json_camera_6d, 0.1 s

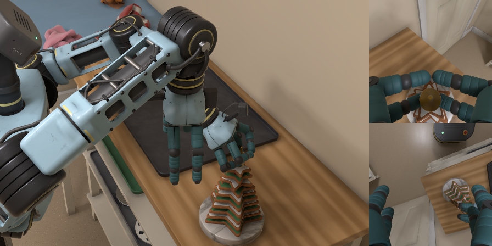R -5 46 829, -4 79 61, -12 -61 78, 112, tips 19 -66 131, 19 66 131, -19 66 131, -19 -66 131. L 146 84 1060, 69 68 25, -29 57 -76, 1, tips 19 10 106, 19 -8 105, -19 -14 109, -19 14 109. Base. Camera 912, 4 -79 -61
{"right": {"position": [-0.005, 0.046, 0.829], "rotation": [-0.992, 0.040, -0.118, -0.117, -0.611, 0.783], "gripper": 0.112, "thumb": [0.019, -0.066, 0.131], "index": [0.019, 0.066, 0.131], "middle": [-0.019, 0.066, 0.131], "ring": [-0.019, -0.066, 0.131]}, "left": {"position": [0.146, 0.084, 1.060], "rotation": [0.663, -0.452, -0.596, -0.295, 0.574, -0.764], "gripper": 0.001, "thumb": [0.019, 0.010, 0.106], "index": [0.019, -0.008, 0.105], "middle": [-0.019, -0.014, 0.109], "ring": [-0.019, 0.014, 0.109]}, "base": [0.000, 0.000, 0.000]}

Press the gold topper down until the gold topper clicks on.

{"right": {"position": [-0.005, 0.046, 0.829], "rotation": [-0.992, 0.040, -0.118, -0.117, -0.610, 0.783], "gripper": 0.112, "thumb": [0.019, -0.066, 0.131], "index": [0.019, 0.066, 0.131], "middle": [-0.019, 0.066, 0.131], "ring": [-0.019, -0.066, 0.131]}, "left": {"position": [0.135, 0.081, 1.062], "rotation": [0.664, -0.452, -0.596, -0.295, 0.574, -0.764], "gripper": 0.016, "thumb": [0.019, 0.020, 0.109], "index": [0.019, -0.018, 0.109], "middle": [-0.019, -0.018, 0.109], "ring": [-0.019, 0.019, 0.109]}, "base": [0.000, 0.000, 0.000]}
